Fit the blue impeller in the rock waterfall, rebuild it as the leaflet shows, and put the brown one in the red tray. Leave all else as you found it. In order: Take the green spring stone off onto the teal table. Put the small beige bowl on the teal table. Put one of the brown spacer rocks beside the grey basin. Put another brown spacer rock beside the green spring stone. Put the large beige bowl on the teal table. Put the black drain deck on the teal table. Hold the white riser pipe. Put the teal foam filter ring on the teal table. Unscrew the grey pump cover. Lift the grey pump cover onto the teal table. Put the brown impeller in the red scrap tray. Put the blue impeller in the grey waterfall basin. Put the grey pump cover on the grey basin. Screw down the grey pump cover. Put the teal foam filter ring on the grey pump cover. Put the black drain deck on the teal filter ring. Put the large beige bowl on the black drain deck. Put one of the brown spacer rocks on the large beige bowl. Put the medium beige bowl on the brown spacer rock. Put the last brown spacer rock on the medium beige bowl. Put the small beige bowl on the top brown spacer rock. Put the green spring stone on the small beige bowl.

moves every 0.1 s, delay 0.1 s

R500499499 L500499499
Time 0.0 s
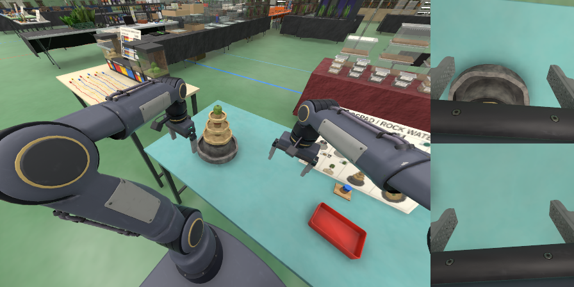C546 R565611329500600500421500562110e570540252 L468606352500600500421500561110e445536278 E538546

R502494498500505503500 L509493497497495499500
R505487497500512507500 L524484495493488498500
R508479496501518511500 L537476494490482498500
R509474495501522513500 L544472494488478497500
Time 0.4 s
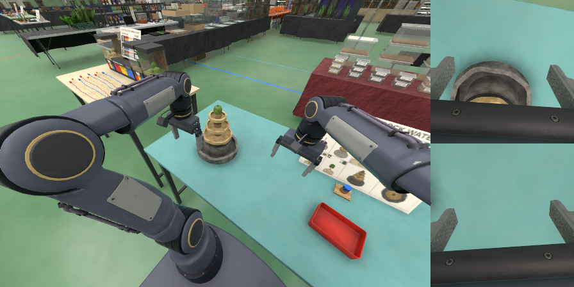C546 R567608329493600500429495570110e571540251 L474602351502600493415505552110e446536280 E538546

R509472496500525514500 L547470494486477497500
R510471496500526515500 L549468493485476496500
R510471496500525515500 L549469494485476496500
R510470496501525515500 L550469493486475496500
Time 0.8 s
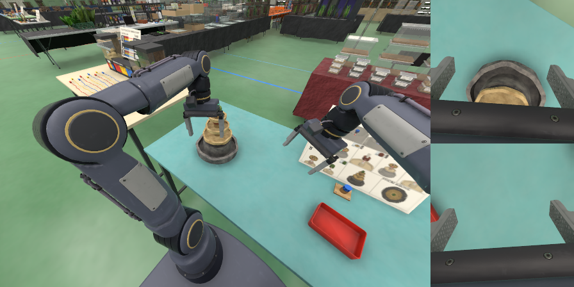C546 R571595328472596508465482592110e577539245 L496588349514596474402517513110e450536295 E538546

R510471497501525515500 L552471494486475497500
R512473497500525515500 L553474494485475496488
R513475498500525515500 L554479495485475496500
R513476498501525515488 L556483495486475496478
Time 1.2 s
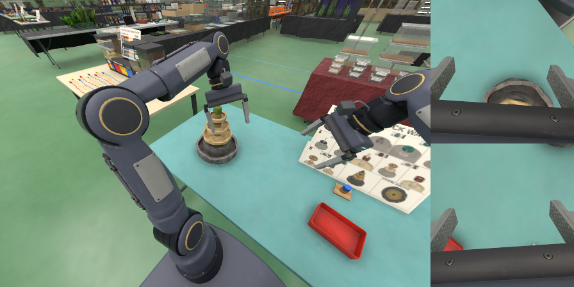C546 R576583327457588522506478598110e580538239 L518577347530588462406520474103e456537306 E538546

R516478496501525515500 L558486495486475496500
R520478495500525515474 L558489496486475496490
R524480495500526515500 L560491497486475496500
R526484495501525515473 L559492498486475496490
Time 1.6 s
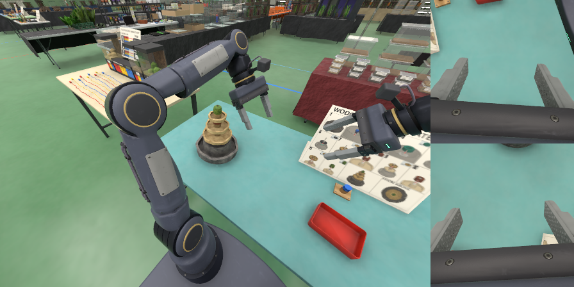C546 R584574326450577540545484588084e582537231 L543572345548578459422515439079e463538312 E538546

R526487494501524515500 L558491498486475496500
R528488494500525515494 L558491498486475495495
R524490495500521512500 L549493498489478496500
R519492496501517509500 L540494499491482497500
